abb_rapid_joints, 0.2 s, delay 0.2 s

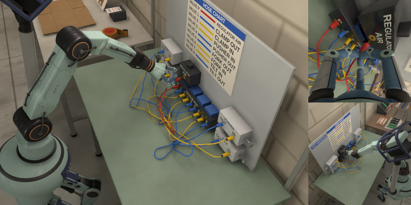R joints -40 25 99 94 -31 -31, 562 331 146, 76 5 -65, 51 -66 55, 1, tips 0 -8 133, 6 3 130, -7 7 134. Torso joints 221. Base. Camera 447 -811 1105, 1 72 -70, 100 -2 0
MoveAbsJ [-39.7,24.8,99.1,93.5,-31.0,-30.5], vmax, fine, tool0;
g_MoveTo 0.9;
Set_thumb [0.0,-8.5,133.0];
Set_index [6.2,3.3,129.9];
Set_middle [-7.0,6.9,134.0];
Set_torso [220.9];
Set_base [0.0,0.0,0.0];

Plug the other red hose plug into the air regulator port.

MoveAbsJ [-40.6,25.4,97.2,96.5,-32.8,-32.5], vmax, fine, tool0;
g_MoveTo 0.0;
Set_thumb [0.0,-2.5,130.0];
Set_index [3.0,1.6,128.3];
Set_middle [-1.0,0.9,128.0];
